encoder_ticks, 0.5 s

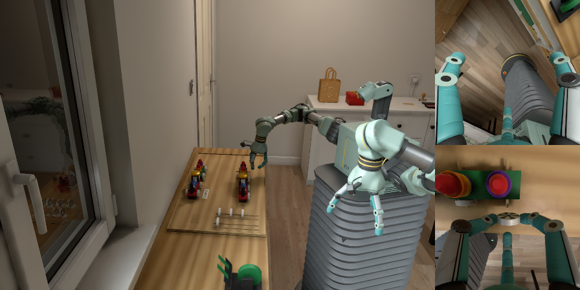R joints 110 96 -116 119 -129 95 -47, 337 -510 846, 14 -4 -99, -73 -68 -7, 36, tips 0 -27 147, 25 16 146, -19 11 145. L joints 148 66 -117 105 -116 142 -48, 364 398 1131, 0 0 -100, 85 -52 0, 142, tips 0 82 147, 71 -41 147, -71 -41 147. Torso joints 295. Base. Camera 965 1107 1697, -23 -89 -39, -97 25 0
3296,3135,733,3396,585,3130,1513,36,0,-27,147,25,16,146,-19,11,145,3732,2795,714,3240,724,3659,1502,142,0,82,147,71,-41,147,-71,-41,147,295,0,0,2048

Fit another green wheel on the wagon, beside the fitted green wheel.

3254,3125,689,3385,590,3028,1567,20,0,-22,146,22,10,145,-20,11,145,3733,2796,714,3242,723,3660,1502,142,0,82,147,71,-41,147,-71,-41,147,295,0,0,2048
